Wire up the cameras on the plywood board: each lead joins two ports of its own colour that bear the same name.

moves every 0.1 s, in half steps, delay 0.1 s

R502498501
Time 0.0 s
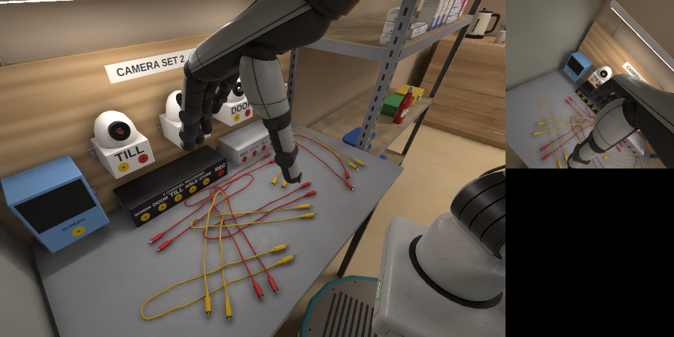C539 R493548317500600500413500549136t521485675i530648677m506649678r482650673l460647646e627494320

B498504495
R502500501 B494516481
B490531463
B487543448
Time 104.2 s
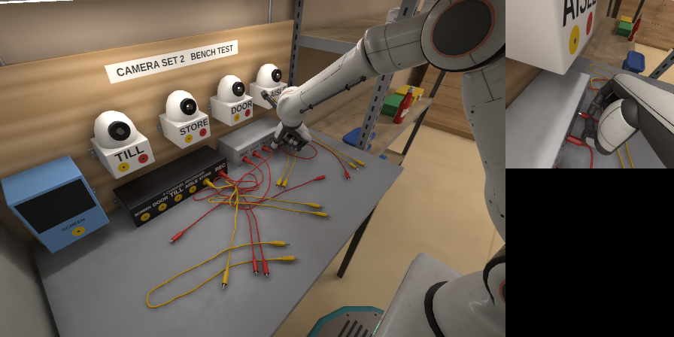C539 R524633448462591519571516568000t524553654i526578656m509565588r486562579l469560571e571513337

hold
R497498503
R499500504
R498500506
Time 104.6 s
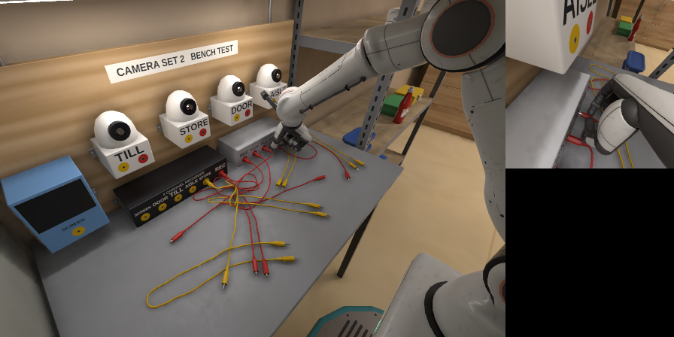C539 R524633448462591518571516568000t524553654i526578656m509565588r486562579l469560571e571513337

hold
R497492503
R497488500
R496488502
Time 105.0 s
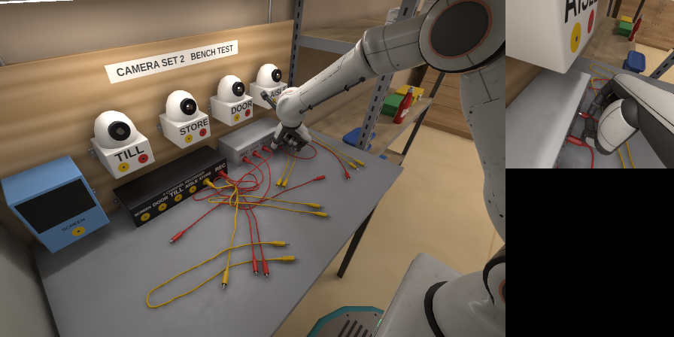C539 R524633448463591518571516568000t524553654i526578656m509565588r486562579l469560571e571513337

hold
R496494505
hold
R496494505
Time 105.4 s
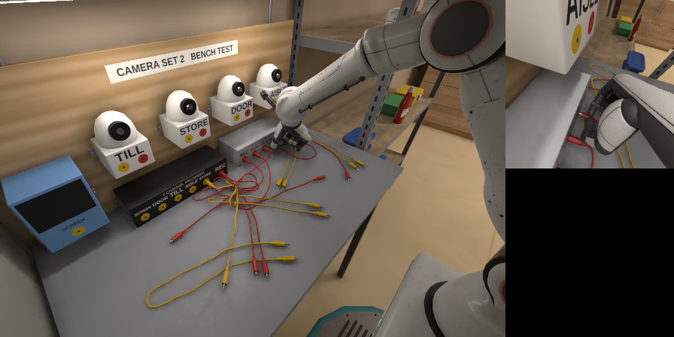C539 R524633448463591518571516568000t524553654i526578656m509565588r486562579l469560571e571513337

hold
hold
hold
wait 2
R496490505498500499500
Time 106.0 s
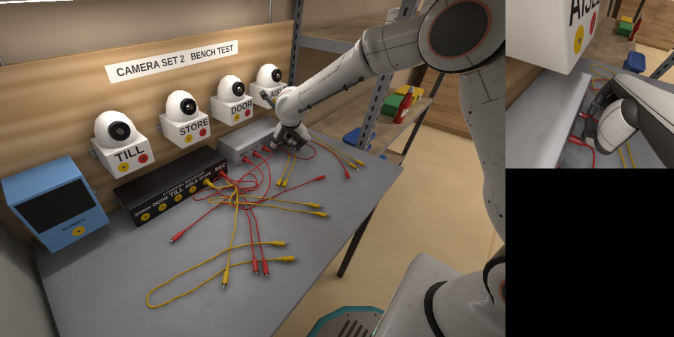C539 R523633448463591518571516568000t524553654i526578656m509565588r486562579l469560571e571513337

R495486506495498496500
R491488508500496500500
R490494510506496505500
R487492510502500501500
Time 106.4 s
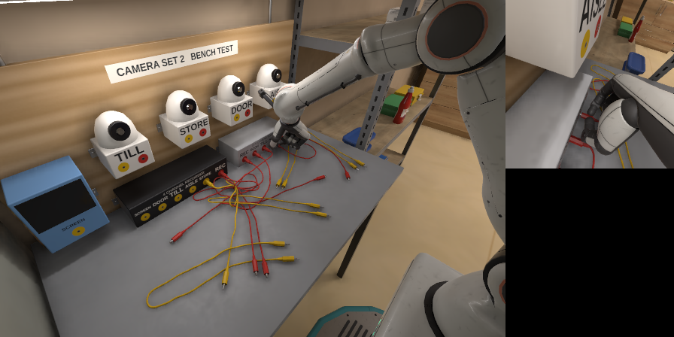C539 R523632449464592516571516569000t524553654i526578657m509565588r486562579l469560571e571514338

R484488510495504496500
R488492508498502499500
R491496508506498505500t504524486i505476483
hold
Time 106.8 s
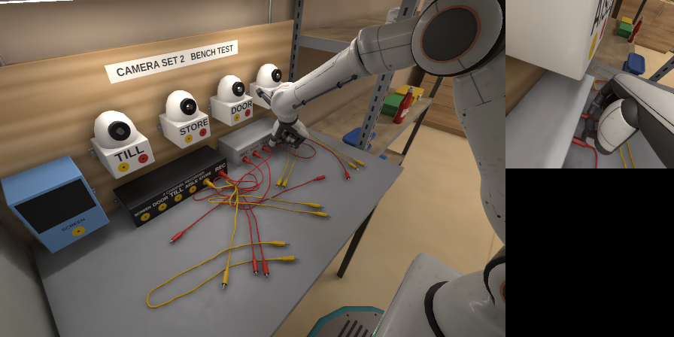C539 R522632450465592516572515568000t523553654i526578657m509565588r486562579l469560571e570515339

R491496505502498504500
hold
hold
R495496503t504518490i504481488
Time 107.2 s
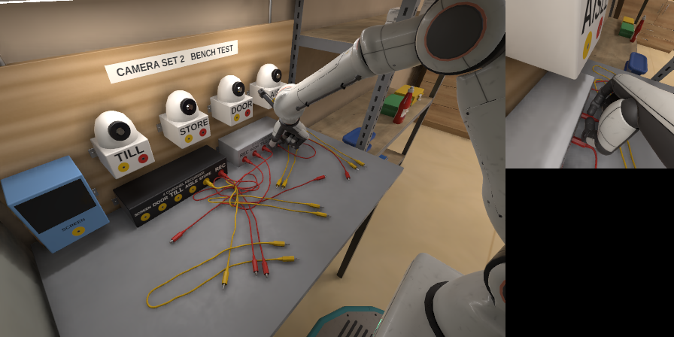C539 R522632450463591517570516569000t523553654i526578657m509565588r486562579l469560571e571514338

R499496502t501506497i501493496
R500496500t500499500i501500500l500500501
R501494498t500499500i500501500l500500501
R505482488503498500500t500498500i500502500l501500500
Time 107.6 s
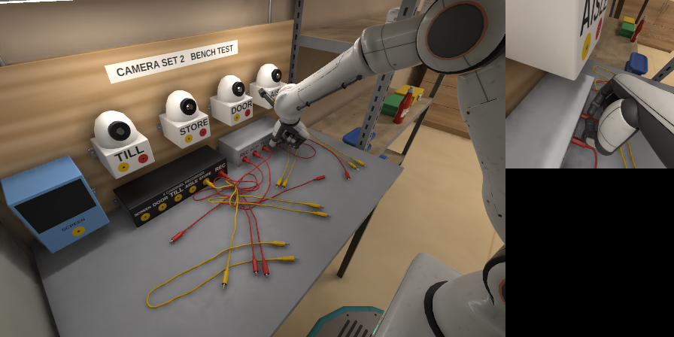C539 R522632450462591517570516570000t523552654i526579657m509565588r486562579l468560572e571514338

R510468475504494501500t501497500i500502500l501500500
R510452459507484501500t500494500i499507499m500499503r500499502l501499501
R508446449510474498500t501491500i499510499m500498509r500495505l501497506
R502444444511468496500t501494501m500497510r500499507l501498505
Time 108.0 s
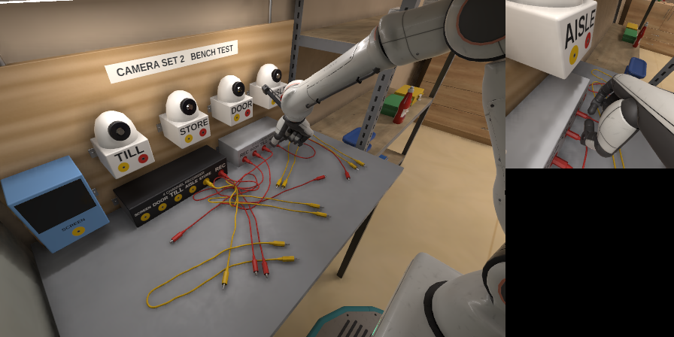C539 R524625444461590518564513576006t523547654i526585657m509564591r486561580l469559573e574508332

R497448443511466496500i499504500m500499510r500496507l501498507
R496454445510464498500m499500507r500499508l500500505
R495460447510466498500m499500505r500499507l500501504
R493462448511466499500m500500503l501500502
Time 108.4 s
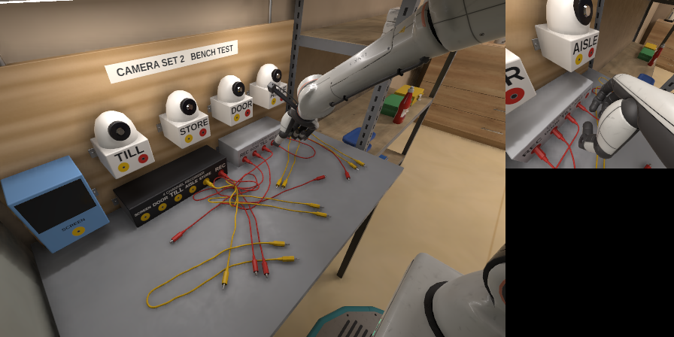C539 R523614432460590516543503590013t524542655i524592656m509562603r486557590l469557581e582499319

R492464447511464499500i500499500r500500502l501499502
R492468450510464498500r500500501
R492470450510464498500l500499502
R492474450510464498500
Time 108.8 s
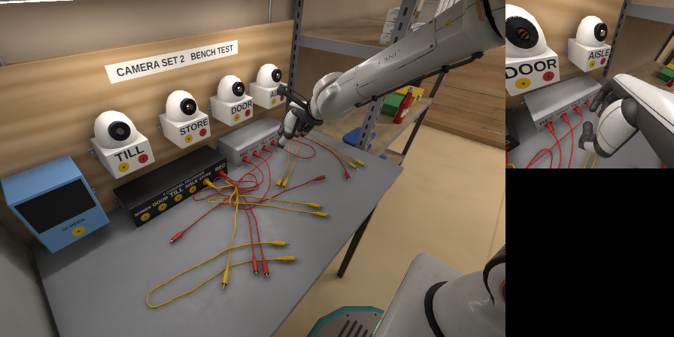C539 R520606420458590513517494598013t524542655i524591657m509562605r486557593l470556583e590495307

R491478451510466498500
R489480450510466498500l501500500
R489482450510464498500
R489486450508464499500
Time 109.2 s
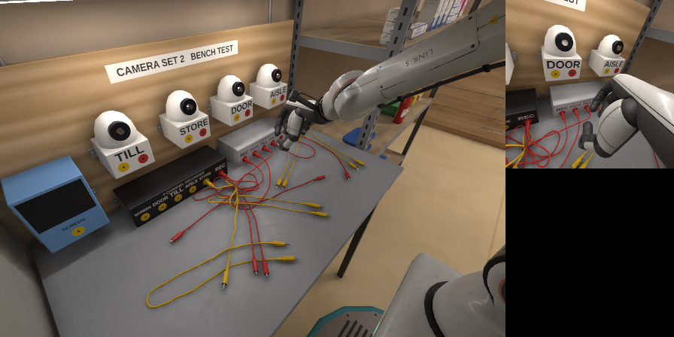C539 R518601409458590510490485598013t524542655i524591656m509562605r486557594l470556584e595493298

R489490450507464498500
R488490451508464496500
R488492451508464496500
R488494451505464497500
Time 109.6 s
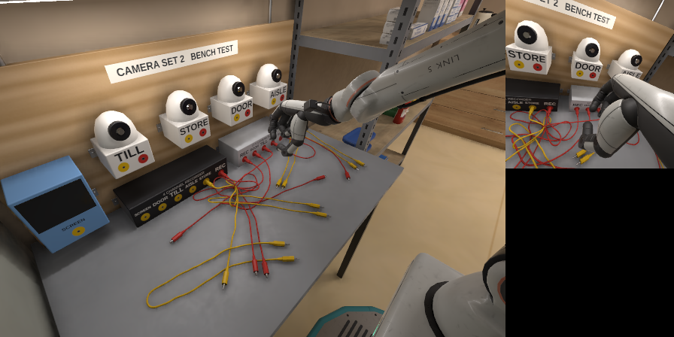C539 R515598398459591505463479591013t524542655i524591656m509562605r486557594l470556584e599492292

R488496451505464497500
R488500451505464497500
R488502451504464495500
R488504451502462494500
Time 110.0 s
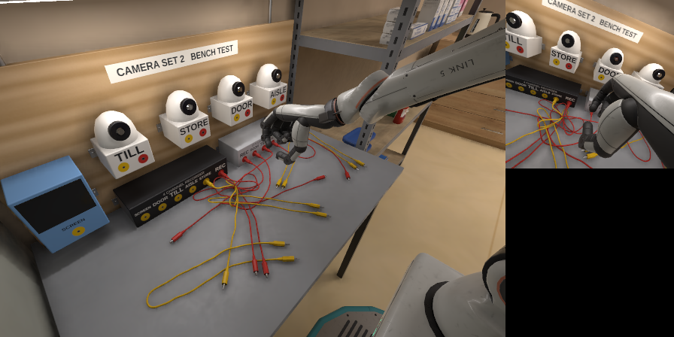C539 R513598386462593499440476576013t524542655i524591656m509562605r486557594l470556584e601492288

R488506454502462494500
R487510456499464494500
R487512456499464494500
R487514456499462494500
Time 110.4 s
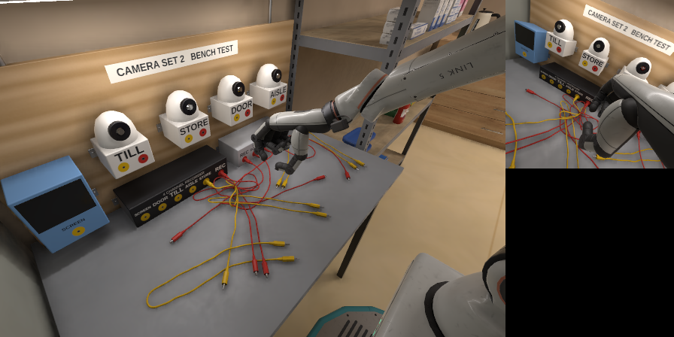C539 R511599377468594493422478559013t524542655i524591656m509562605r486557594l470556584e601492289

R487516456497462495500
R487518459495464493500
R489518457495464493500
R487520459495464493500
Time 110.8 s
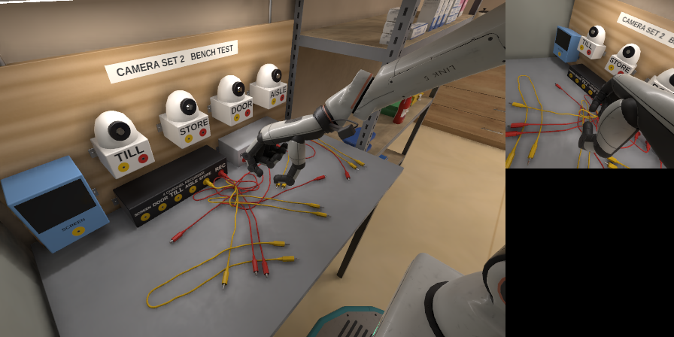C539 R508604365477596483407483531013t524542655i524591656m509562605r486557594l470556584e598492294

R487522459495464493500
R487524459492464494500
R487526459492464494500
R488528461492466494500
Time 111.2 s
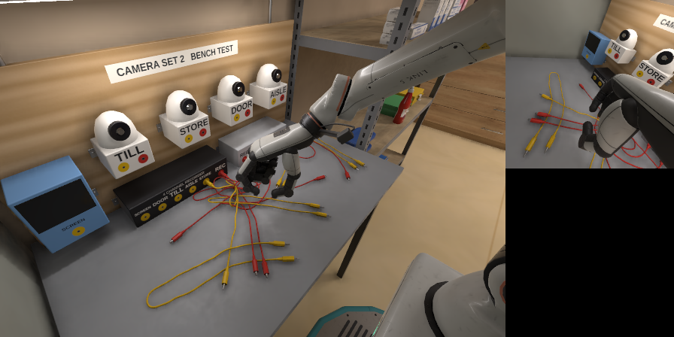C539 R506609355488596475401489505013t524542655i524591656m509562605r486557594l470556584e593493301

R487530459491466492500
R487530459491464492500
R489534457491464492500
R490536458489466491500
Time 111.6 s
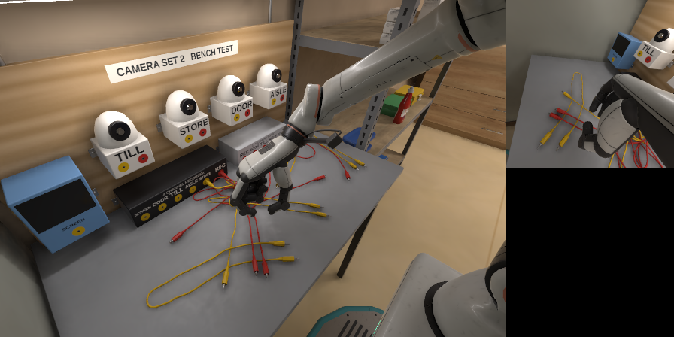C539 R504616345502595469402495478013t524542655i525591656m509562605r486557594l470556584e585496310

R490540458489468491500
R491548457488470490500
R493552458488472490500
R497534475492484494500
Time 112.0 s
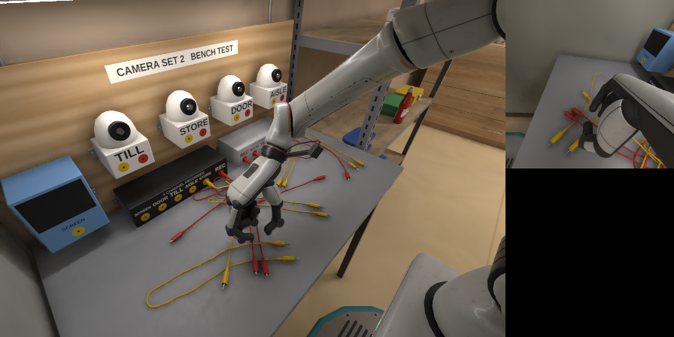C539 R503626335518591463411500455013t524542655i525591656m509562605r486557594l470556584e574502319

R500510490496494499500
R503496500499500502500
hold
hold
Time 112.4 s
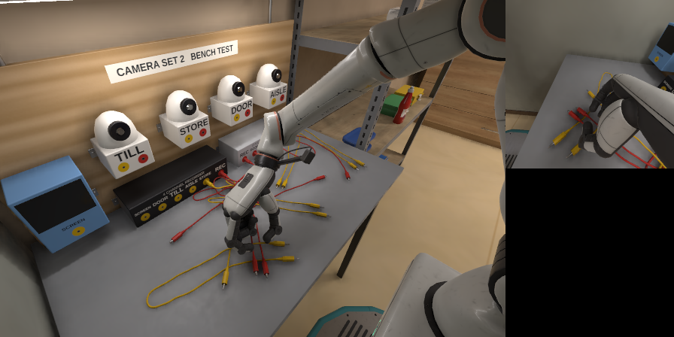C539 R503628333522590462413500450013t524542655i524591656m509562605r486557594l470556584e569505322

hold
R506506479
R513512459
R516514449
R516512451
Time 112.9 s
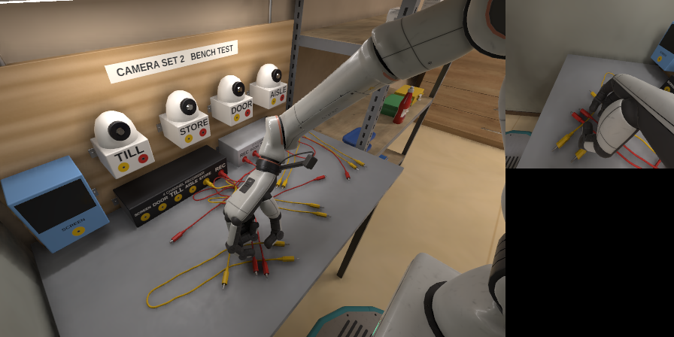C539 R504630329522590462413500451013t524542655i524591656m509562605r486557594l470556584e569504320

R515512453
R514514457
R510516472
R505518491
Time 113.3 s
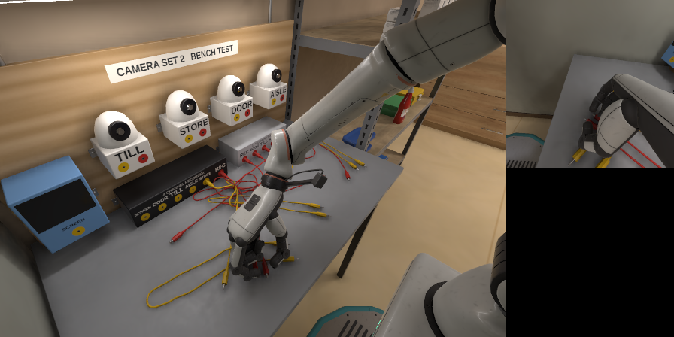C539 R506633318522590462413500451013t524542655i524591656m509562605r486557594l470556584e571502316

R500518500
R500516503
R499510514
R497508526
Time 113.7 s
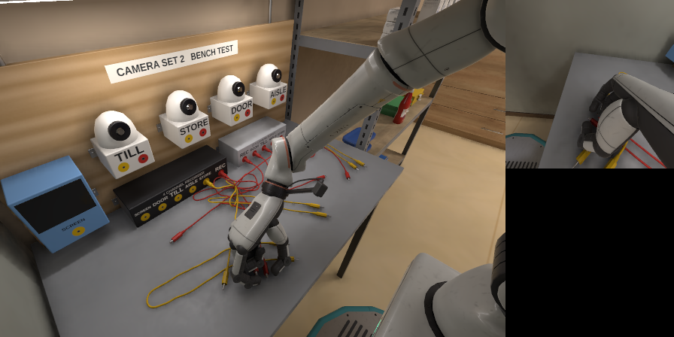C539 R506636317522590462413500451013t526542655i524591656m509562605r486557594l470556584e569503317

R496504533
R497504532t498499500
R499504520
hold
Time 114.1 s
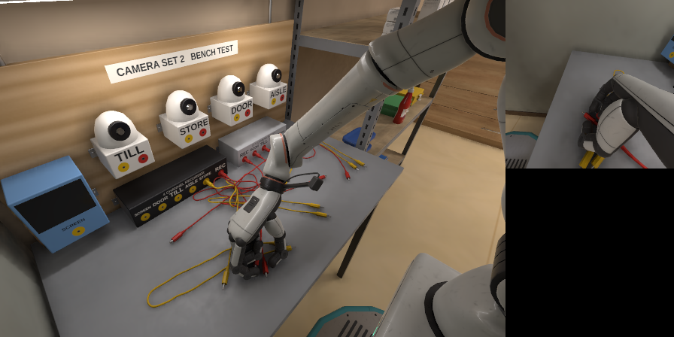C539 R505637323521590462413500451011t525543654i525590656m509562605r486557594l470556584e568505320

Rt497498501i499501502
Ri499502502
hold
hold
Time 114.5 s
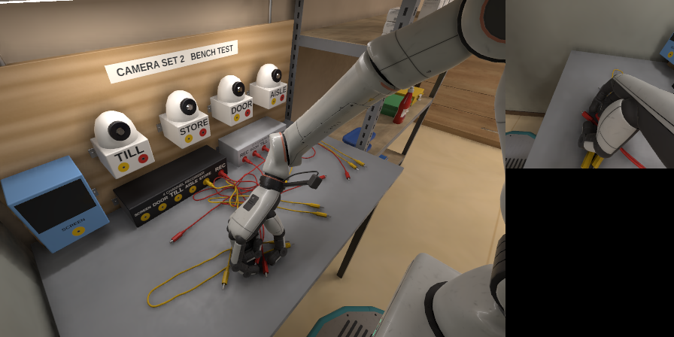C539 R505637324521590462413500451012t524543654i525590656m509562605r486557594l470556584e568505321

hold
R503504500t499504501i500496501
Rt500504501
Rt500504500i500495500
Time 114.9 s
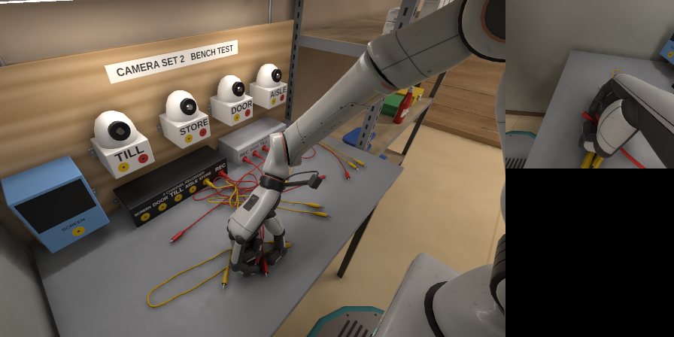C539 R505637324521590462413500451011t524543654i525590656m509562605r486557594l470556584e568505321

R504504498t500503500i501495500
R504504498i501495500
Rt500502501i501496501
Rt499503501i500496501
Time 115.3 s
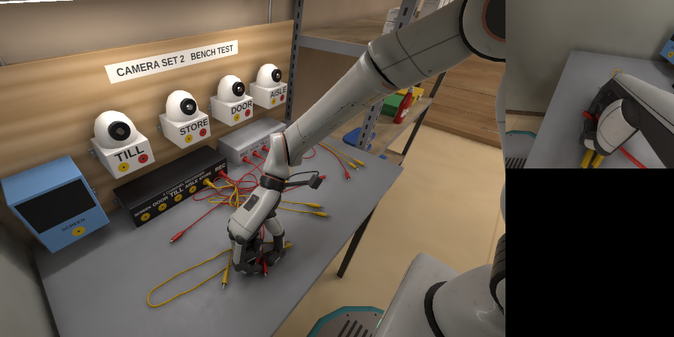C539 R506637324521590462413500451004t525547654i526584656m509562605r486557594l470556584e568505321

Rt500503499i500496498r500500499
Rt501513493i502488492m500500496r500501496l500500497
Rt502522489i504480487r500500496l501500496
Rt502522489i504480488m500500495r500500496l501501496
